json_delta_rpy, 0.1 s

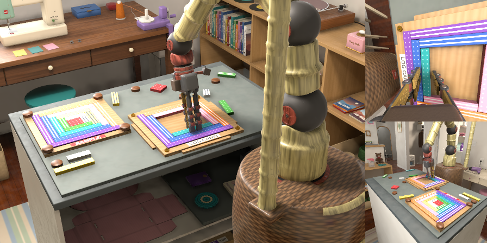R 455 22 45, -25 5 -97, 95 -20 -25, 35. Base. Camera -697 990 920, 68 -54 -50, -64 -77 -3

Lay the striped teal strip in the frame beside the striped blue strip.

{"arm": {"position": {"x": -0.8, "y": -1.1, "z": 8.9}}}
